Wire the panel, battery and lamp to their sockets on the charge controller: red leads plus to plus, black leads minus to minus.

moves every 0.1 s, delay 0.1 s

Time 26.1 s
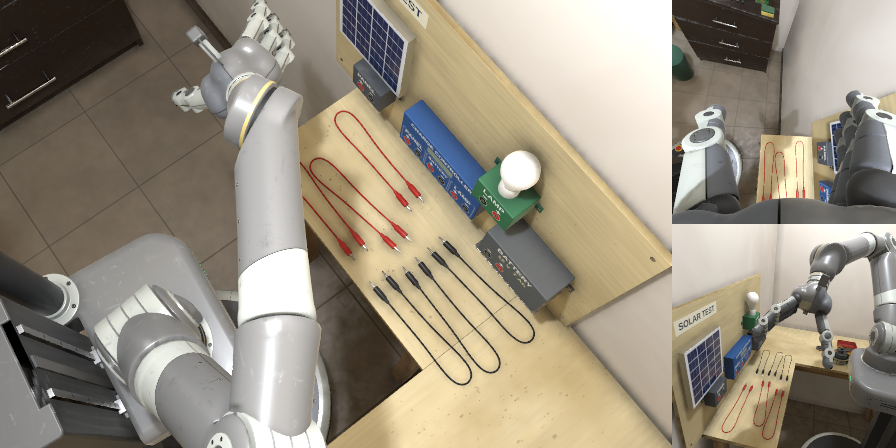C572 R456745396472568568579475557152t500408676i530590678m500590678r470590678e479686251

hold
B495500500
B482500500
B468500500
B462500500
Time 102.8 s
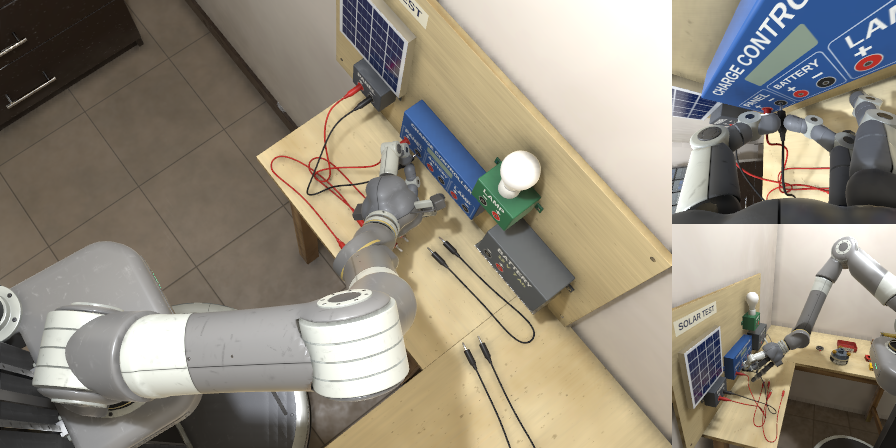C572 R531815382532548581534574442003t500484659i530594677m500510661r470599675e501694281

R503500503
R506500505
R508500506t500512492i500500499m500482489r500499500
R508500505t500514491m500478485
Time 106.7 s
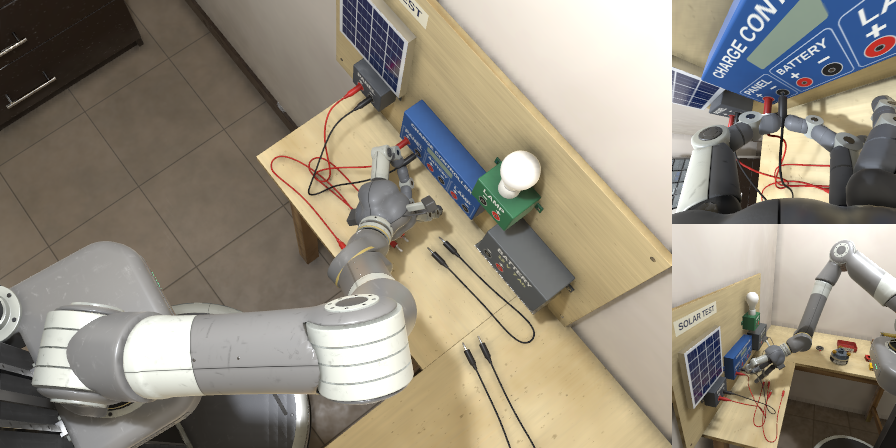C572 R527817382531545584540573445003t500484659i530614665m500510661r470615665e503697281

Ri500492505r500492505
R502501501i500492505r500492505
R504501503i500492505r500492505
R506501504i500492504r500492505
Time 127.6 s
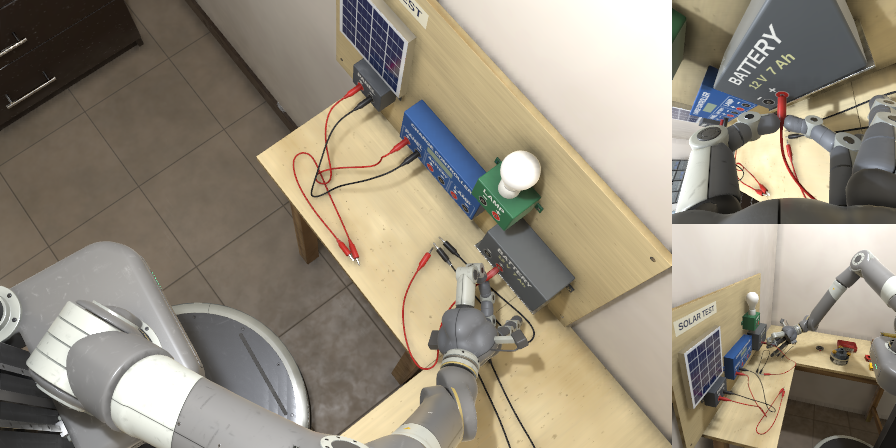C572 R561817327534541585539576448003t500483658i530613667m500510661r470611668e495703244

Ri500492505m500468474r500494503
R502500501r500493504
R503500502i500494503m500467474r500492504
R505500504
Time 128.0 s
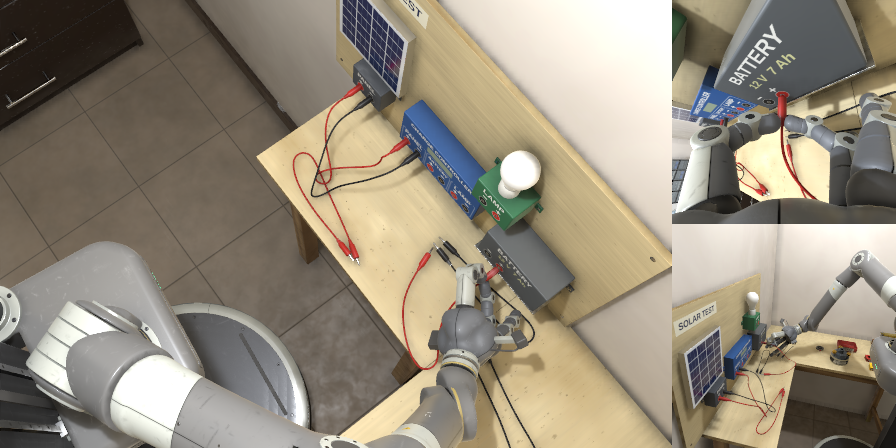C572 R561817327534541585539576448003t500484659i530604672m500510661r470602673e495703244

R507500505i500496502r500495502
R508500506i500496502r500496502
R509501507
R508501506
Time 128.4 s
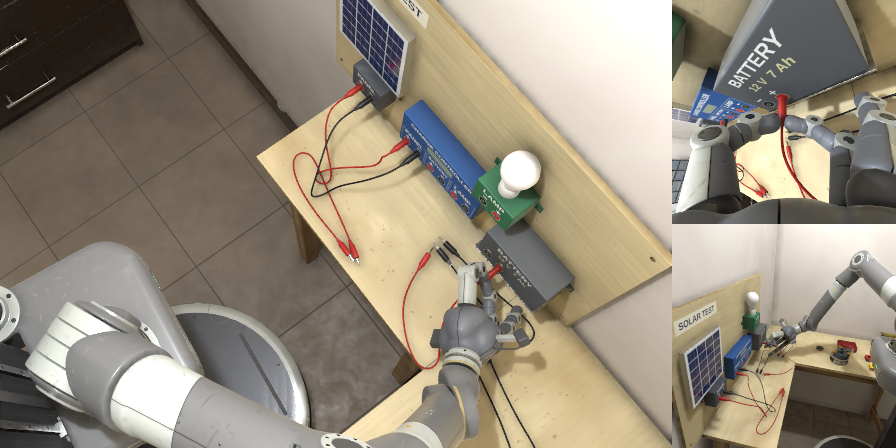C572 R562817328533541585539576448003t500484659i530598675m500510661r470596676e496703245

R508500506i500497501e502502502
Re501501502
R508500506500501501500
hold
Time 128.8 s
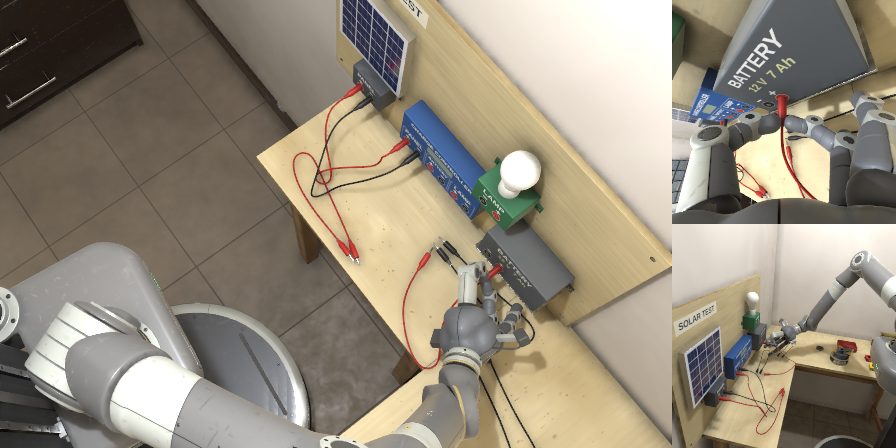C572 R562817328534541585539576448003t500484658i530595676m500510661r470595676e496704244

hold
R504501502t500520486i500503499m500470477r500503498
R500501499t500510493i500514492m500485488r500514492
R499501498t500497499i500517491m500504497r500524485
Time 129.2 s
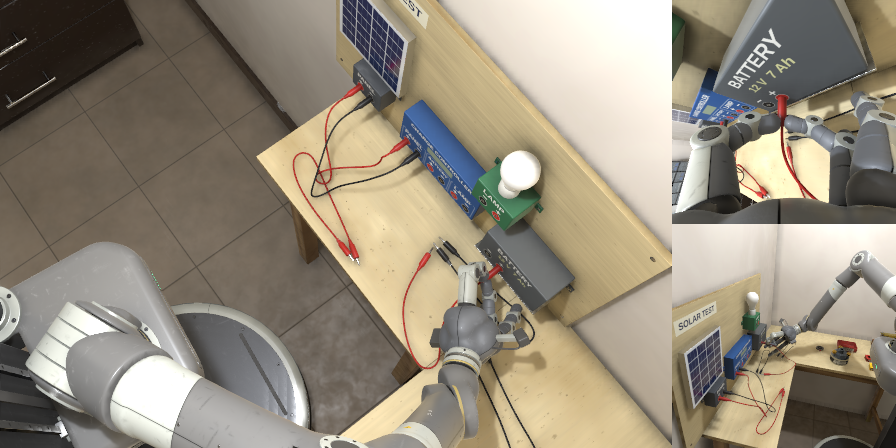C572 R562817328534541585538576448003t500484659i530597676m500510661r470596675e495704244

Rt500493500i500520487m500511499r500521487
R499501499t500492500i500517488m500513500r500514490
R498499498t500494500i500512490m500509502r500509493
R491495490499500499500t500498500i500507494m500503501
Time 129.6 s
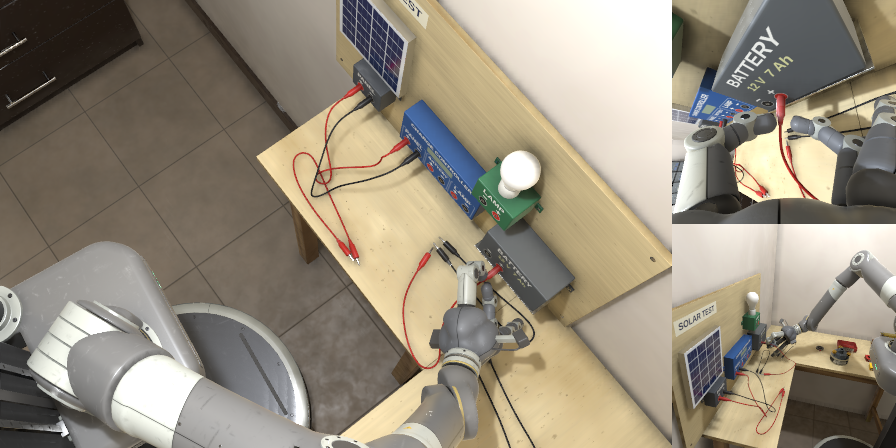C572 R562817327534541585538576448019t500477658i530621661m500520659r470620661e495703244

R483488481498499498500
R476477476498499498500i500504496
R472469478498499498500
R468468490495499496500
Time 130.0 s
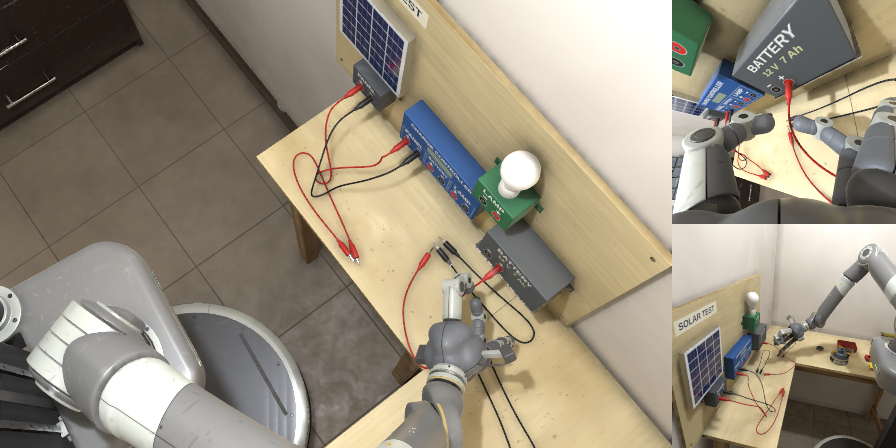C572 R554810319535543584540574446022t500476658i530622659m500521660r470625657e489696240

R466472505492499493500
R469485519490498491500i500503497
R473497526488497490500e490481512
R477502525486496490500i500503497e494483517
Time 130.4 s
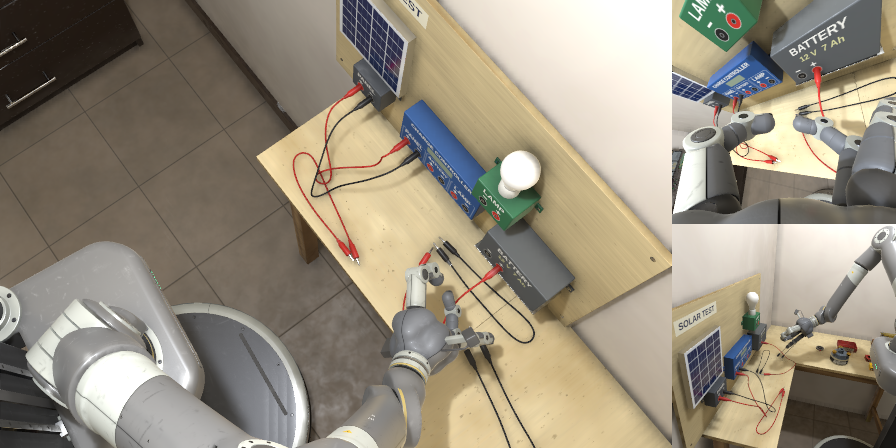C572 R540801322539549578549561437022t500476658i530622660m500521660r470625657e478679243

R479503521485495491500e496482524
R480504518485495491500
R482505517486495491500i500503497
R485507516487495490500
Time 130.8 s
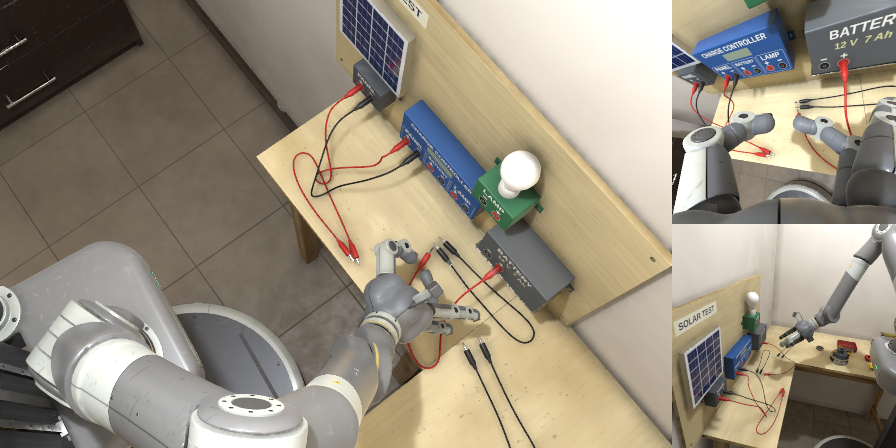C572 R531803331541560568561538430022t500476658i530621660m500521660r470625657e476671253

R487510515487494489500
R491516516487494488500i500503497
R494522517489495487500
R498530517490495486500i500503497e530524537
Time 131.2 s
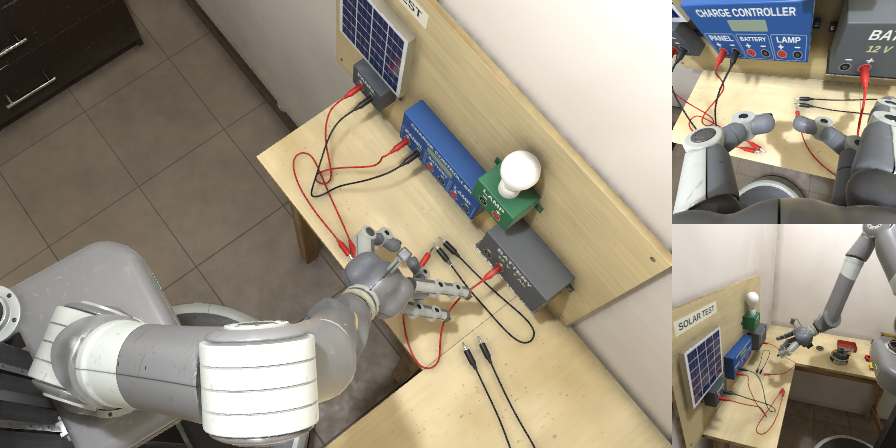C572 R526808338547565560571513431022t500476658i530619662m500521660r470625657e479668270

R502538516491495486500i500503497e537536534
R504545513493495489500i500506495e539546530
R507549508494497491500e537552523
R514544501496499494500i500505496
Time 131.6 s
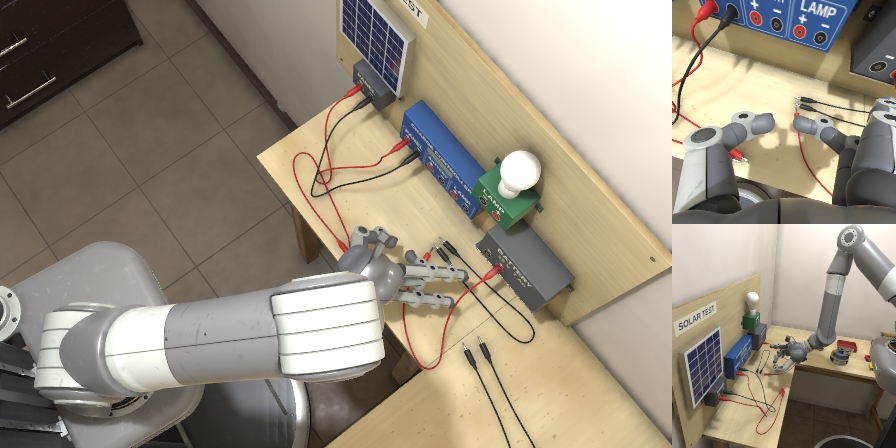C572 R527823344553563557577493436022t500476658i530619662m500521660r470625657e494683284

R520536496498499497500i500503497
R522521494498499498500
R519508495
R511501497499500499500
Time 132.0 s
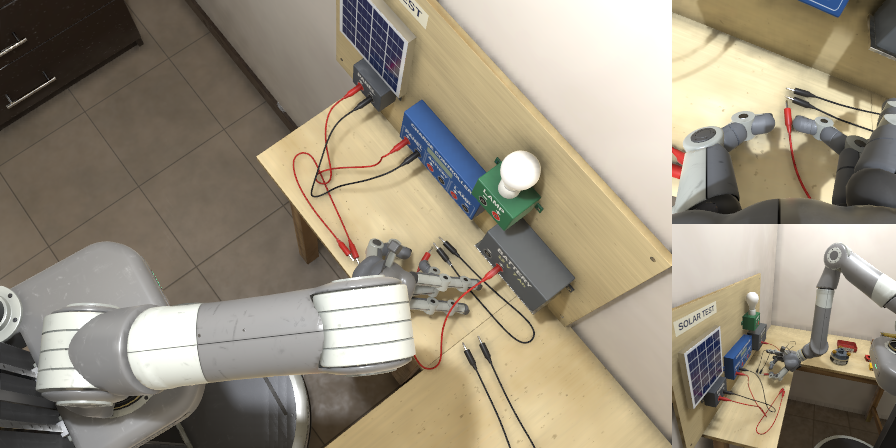C572 R536839343556562555577484439022t500476658i530624657m500521660r470625657e504699287

hold
hold
hold
R501501500
R503502500
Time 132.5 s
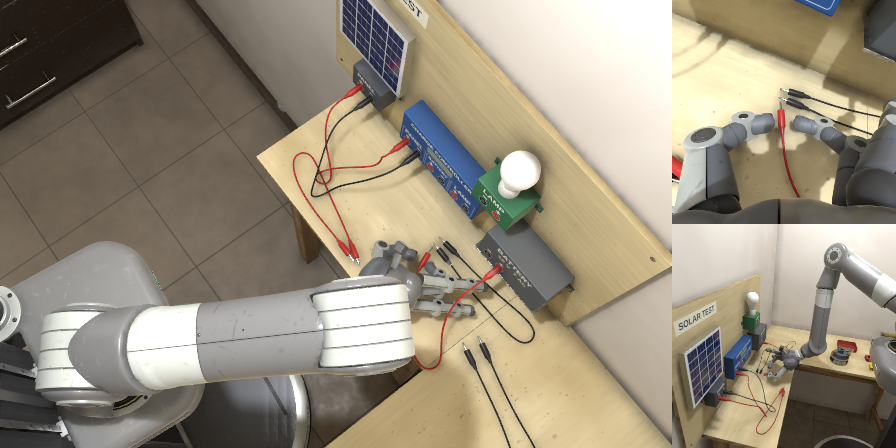C572 R538839342556562554577483439022t500476658i530625657m500521660r470625657e504699287

R504503500500499501500e502504493
R504504499e502504492
R503504499501499500500e502505496
R502505501e503506499
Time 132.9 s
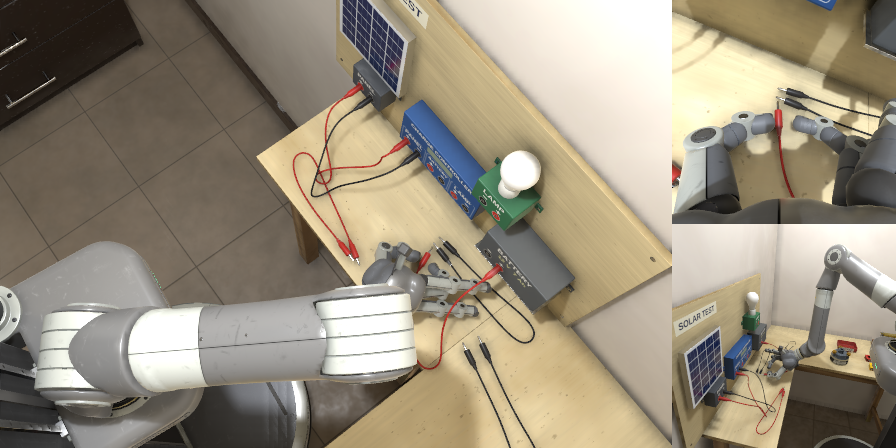C572 R539841342556563555578484439022t500476658i530625657m500521660r470625657e504700285

R502505501
R501505500
R501505500
R501506501
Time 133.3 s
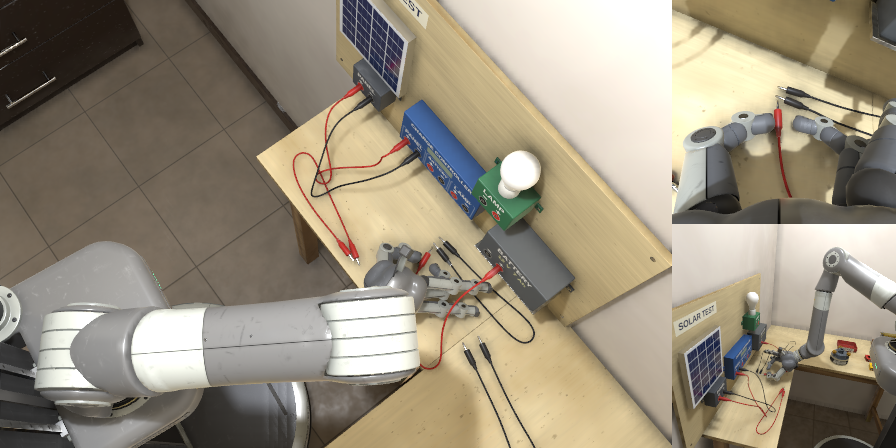C572 R540843342555562556578484440022t500476658i530625657m500521660r470625657e505703285

R501505501
R501504501
R501502500
hold
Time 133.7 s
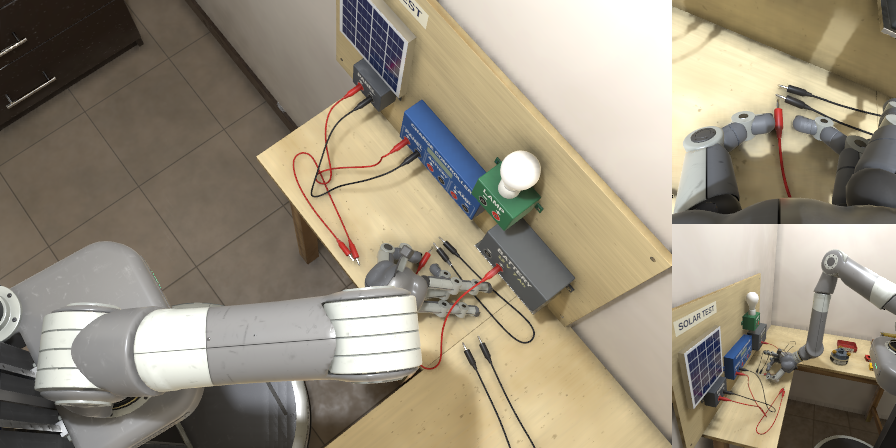C572 R541845343555562556578484440021t500477658i530625657m500521660r470625657e506705286

hold
R500503500t500502500m500497500
R499505501t500505500m500495500
Rm500495500
R500504501499500500500t500504500m500495500
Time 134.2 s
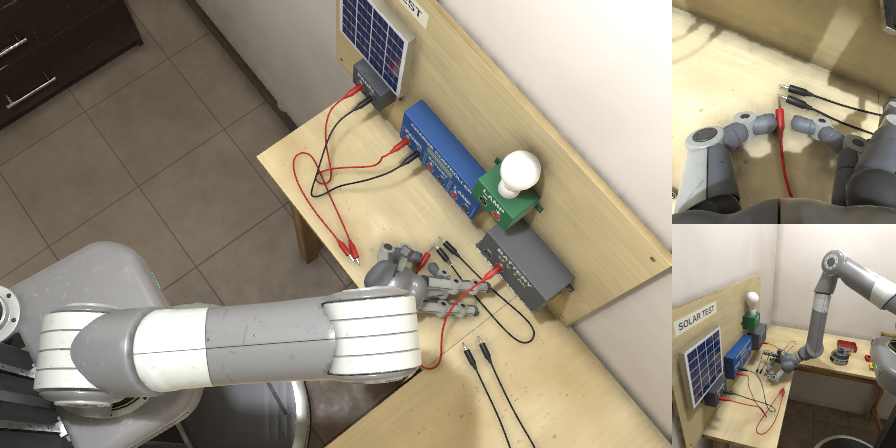C572 R540845343555562556578485440015t500479658i530625657m500518660r470625657e506705286

Rt500503500m500495500
Rt500503500m500495500
Rt500503501m500495500
Rt500504501m500495500
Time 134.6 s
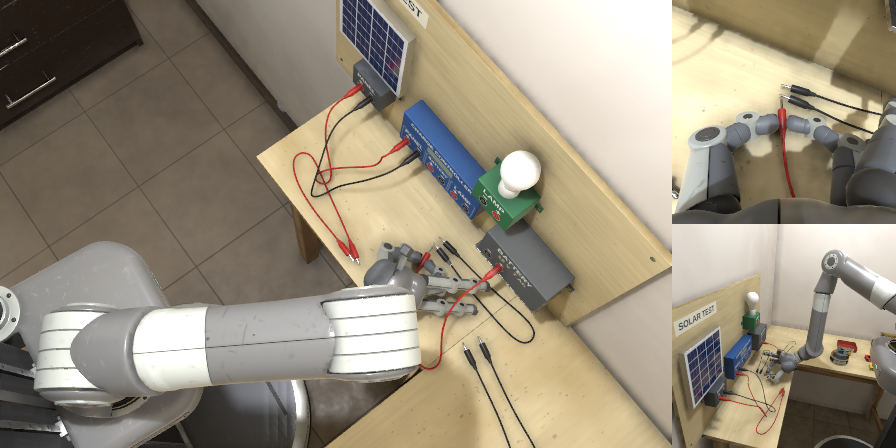C572 R540845344554563556579486440007t500482657i530625657m500512660r470625657e506705286

Rm500495500
Rt500503498i500499501m500494496
R502500499t500510493i500494505m500482487r500496503
R502496499t500517488i500493506m500472478r500493506
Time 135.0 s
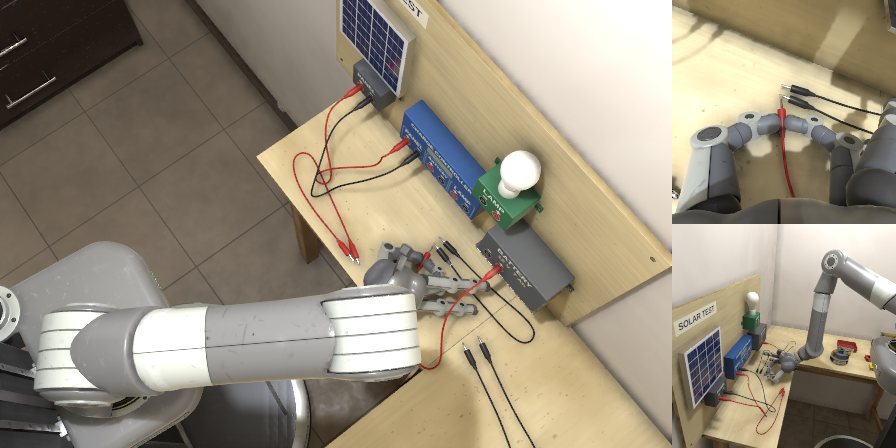C572 R540845344555563556579485440004t500483658i530624657m500510661r470625657e506705286

R499492501t500520486i500492506m500470475r500493506
R496490502t500519488i500492506m500472479r500492506e496492500
R496491503t500516491i500492506m500476484r500492506e497492499
R497492502t500512493i500492505m500481488r500492506
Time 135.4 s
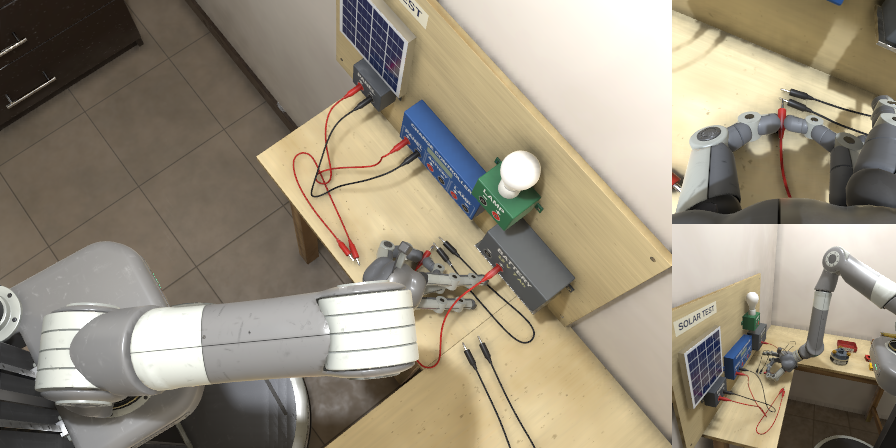C572 R539842344555562555578484440003t500483658i530614665m500510660r470615665e505702287

R498495502t500510494i500492505m500483490r500492505
Ri500492505r500492505
R500500500i500492505
Ri500492504r500494503
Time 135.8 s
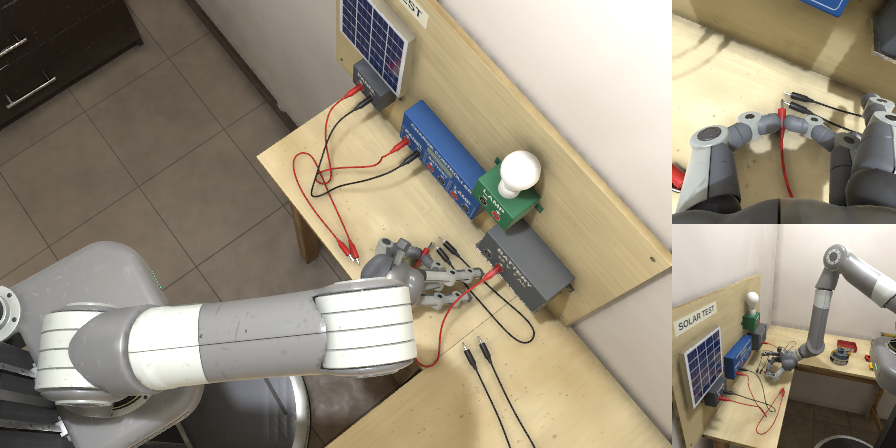C572 R539840344555562555578484440003t500483658i530604672m500510661r470605671e504700287

R498499501i500493503
R491492508501500501500
R484484515502501502500i500496502r500496502
R480474518505502505500e488478501
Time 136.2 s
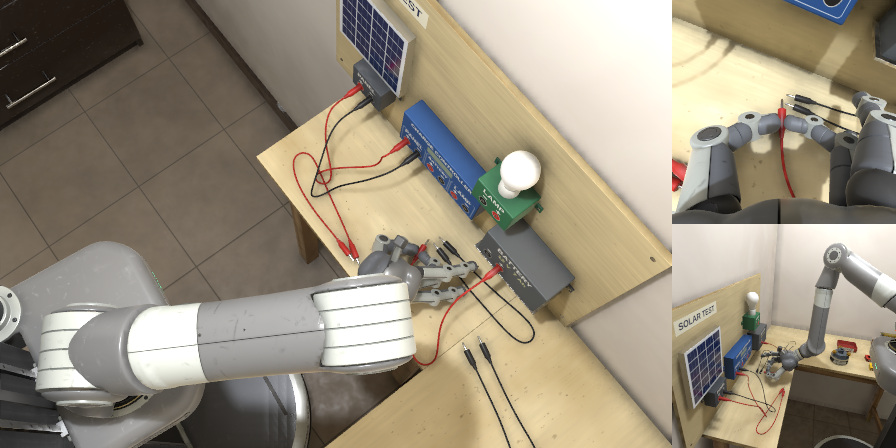C572 R536838347554562556578486440003t500483658i530597675m500510661r470600674e504699288

R480468519509503508500r500496502e486475490
R487472514511503510500t500512493m500482488e489481480
R494480510513503512500t500514491m500479485
R499486507514503513500t500516490m500476483r500498500
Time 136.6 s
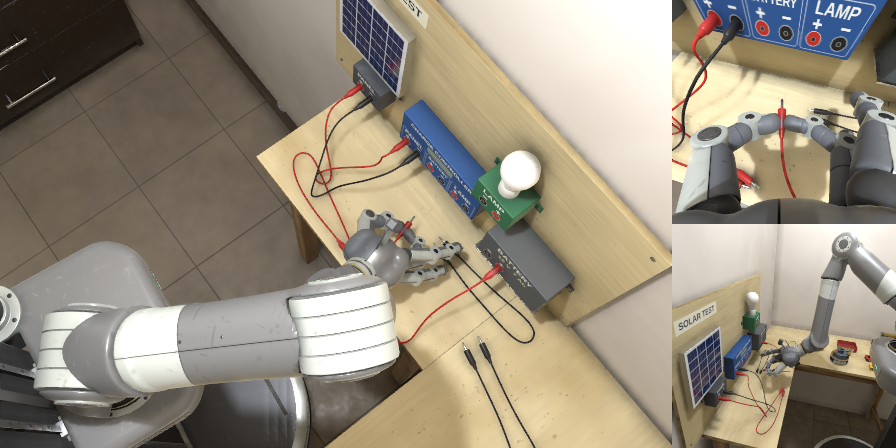C572 R529826354550561562576504435003t500484658i530594677m500510661r470596676e498689285

R500488507514503512500t500517488m500473480
R497487512513504513500t500519486m500470477
R495486516513504514500t500521485m500468474e500504478
R495488515512504514500e501508476
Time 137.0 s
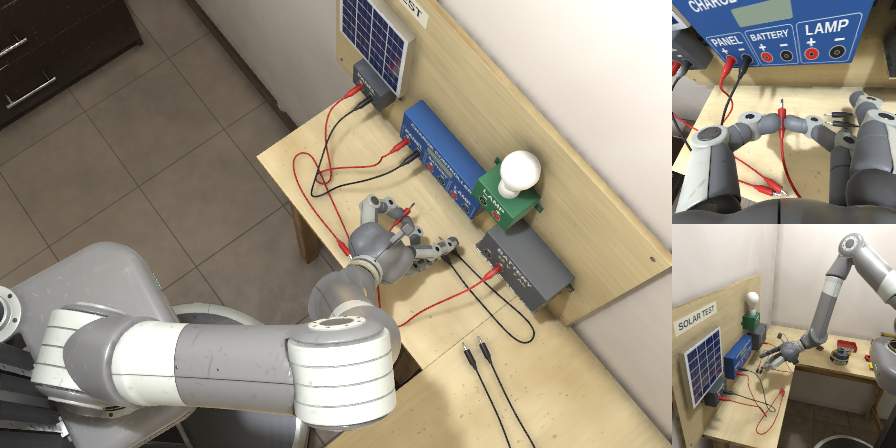C572 R528820359542556571568532434003t500484658i530594677m500510661r470594676e497689274

R497492511512505514500e503512476
R500494510512505514500e504516476
R502496511512504514500e504519475
R505497512511504513500e505522478
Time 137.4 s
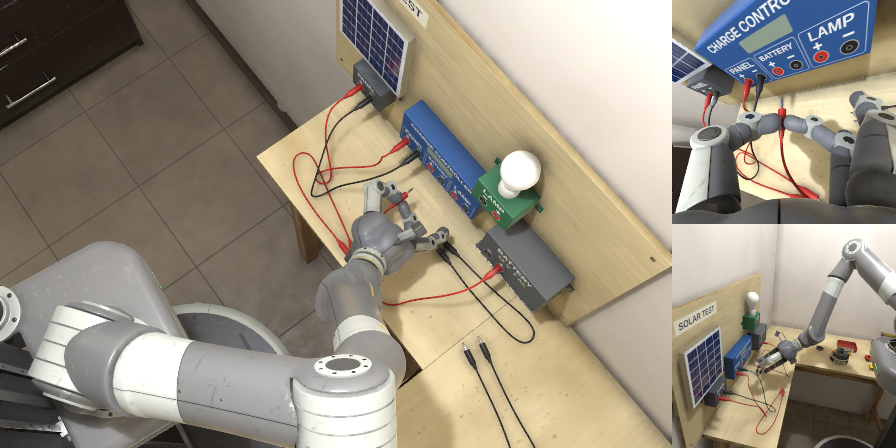C572 R527816365536551578553557438003t500484659i530594677m500510661r470594676e498694264

R509497513510504511500e506522482
R511498513508503508500e506519489
R511500512505502505500e505515495
R507501507t500520486m500470477r500499501
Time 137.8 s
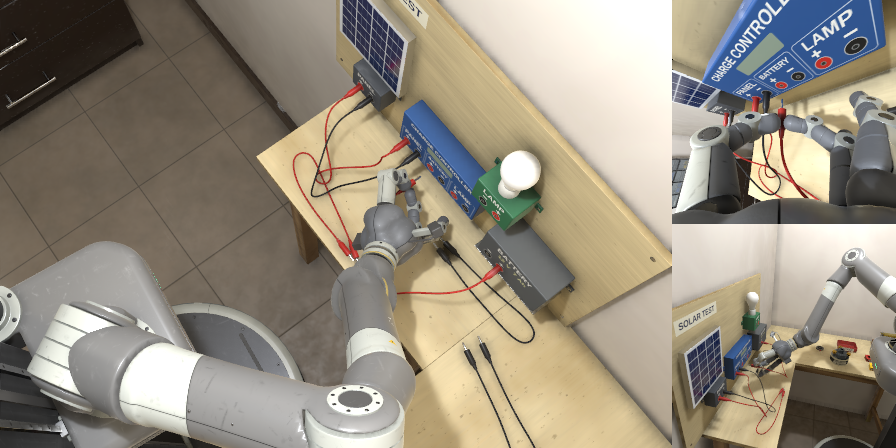C572 R531815370533545583540573444003t500484659i530594677m500510661r470594676e500702257

R503500503501500501500t500517488i500497501m500474481r500496502
Rt500514491i500494502m500478486r500493503
Rt500510493m500483490r500495502
Ri500499500r500499500
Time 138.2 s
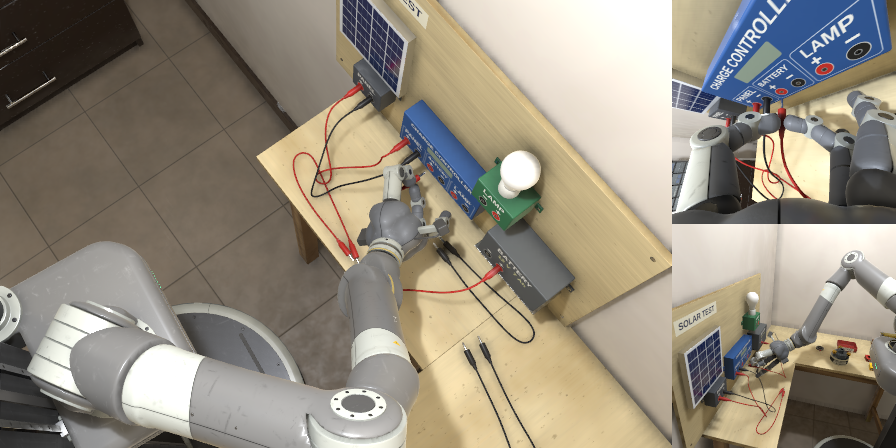C572 R532815372533544583539574445003t500484659i530590678m500510661r470590678e501705256

Ri500503499r500503499
hold
Ri500504499r500504499
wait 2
R501499502499502501500
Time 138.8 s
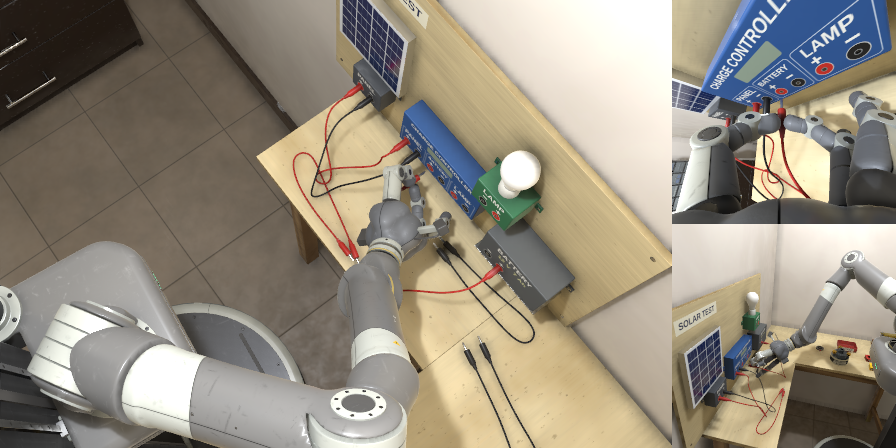C572 R532815372533544583539574445003t500484658i530594677m500510661r470594677e501705256

R502498503498503503500
R503499505
R505500504499501501500
R505500503
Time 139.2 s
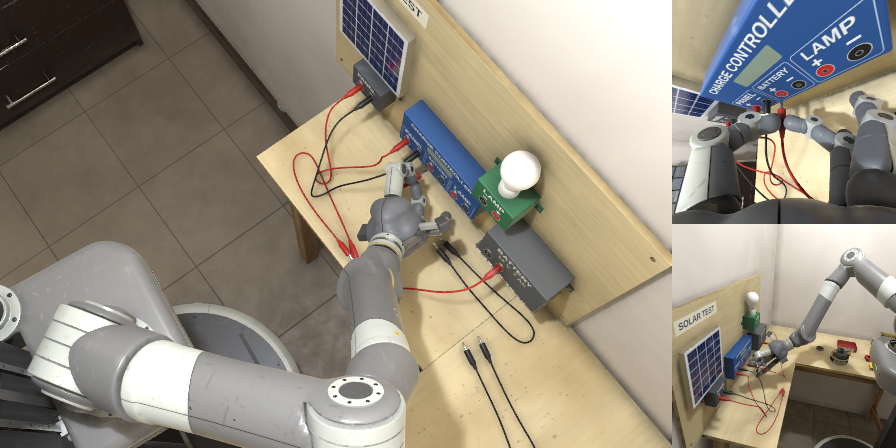C572 R533815373534547582536574443003t500484658i530594677m500510661r470594677e501702259

R503500503
R502500502
R502500501
hold
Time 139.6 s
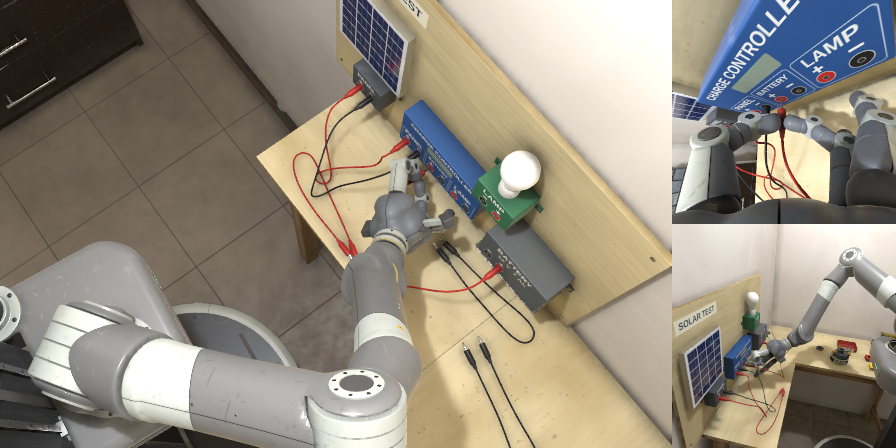C572 R535815374534547581535574442003t500484658i530594677m500510661r470594677e502702261

hold
hold
R503500502
R506500505
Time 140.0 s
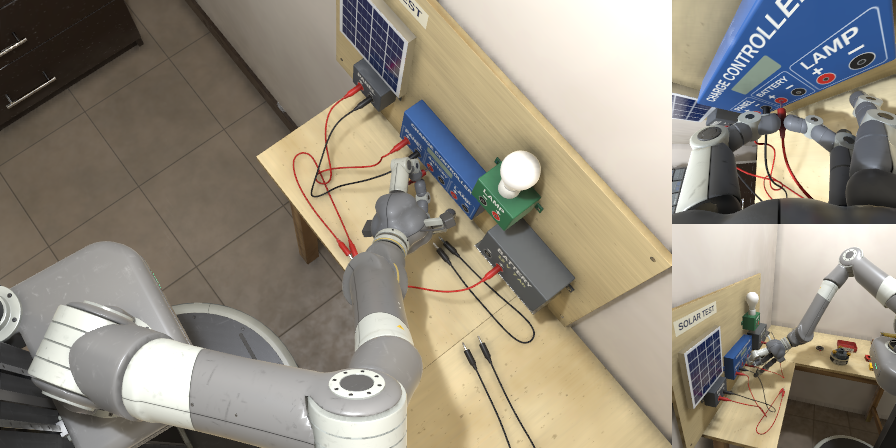C572 R535815374534547581535574442003t500484658i530594677m500510661r470594677e502702261

R508499506t500511493m500482488r500501499
R509499506t500513492m500478485
R507500505t500515490m500475482
R506500504t500513492m500478485r500499500
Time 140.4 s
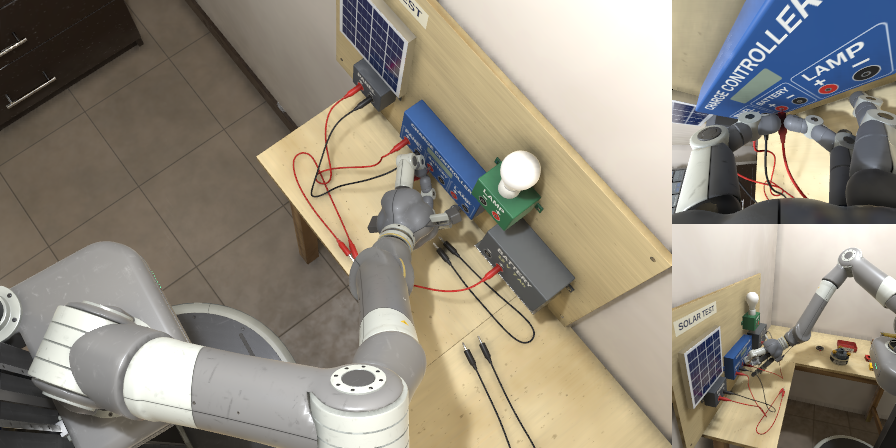C572 R538815376534547581535574442003t500484658i530594677m500510661r470595676e502703262

R505500504t500515490m500475482r500499500e502506499
R505500504t500517489m500472479e501504498
Rt500519487m500470476r500501500e501502501
Rt500521486m500467473
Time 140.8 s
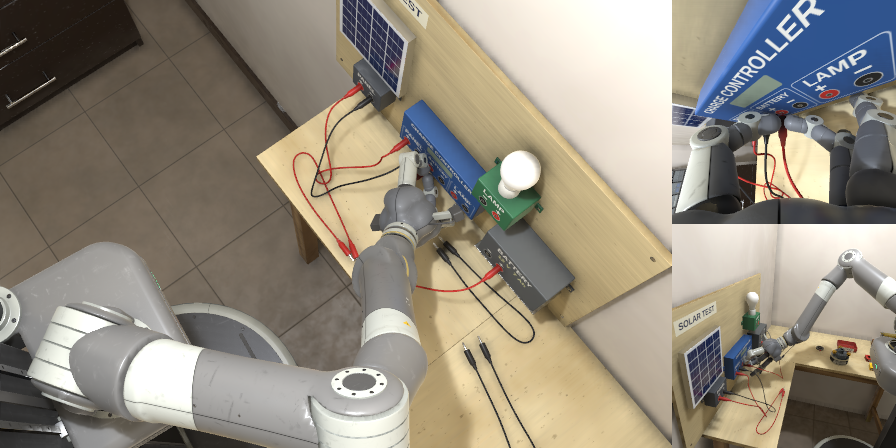C572 R539815377534547581535574442003t500484658i530594677m500510661r470594676e503704262

hold
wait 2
R502501501t500511493m500481488
R500501499t500499500m500499500
R498502497501499499500t500498500m500501500
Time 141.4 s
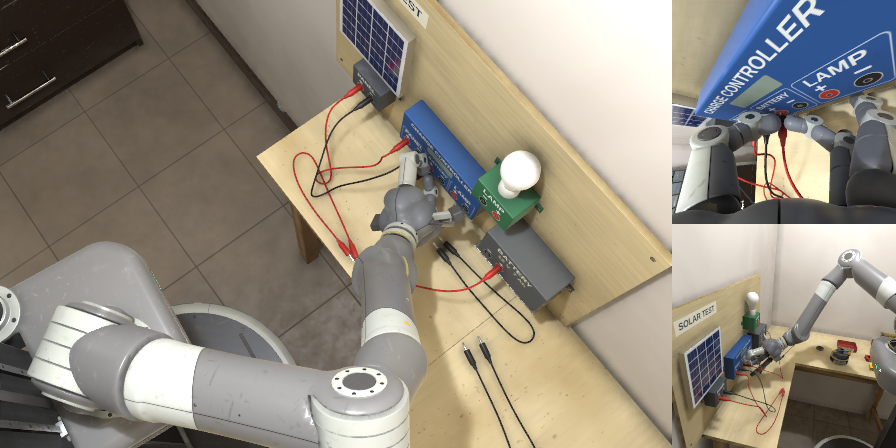C572 R539815377534547581535574442003t500484658i530594677m500510661r470595676e503704262

R495502496t500497500m500503500
R491501494501498499500t500496500m500505500
R489501493501498498500t500495500i500509496m500508500r500509496
R491502495501498498500t500498500i500517491m500506499r500519490
